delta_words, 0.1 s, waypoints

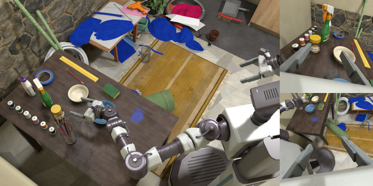R 543 1041 761, -69 71 10, 17 2 99, 90. L -293 1272 686, -86 30 41, 44 7 89, 92. Camera 1397, 3 85 52, 100 -4 0

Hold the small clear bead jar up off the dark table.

R left 6 up 1 away 2 tipnear 2 cw 2 tipright 1 L left 30 down 25 near 14 tipaway 3 ccw 8
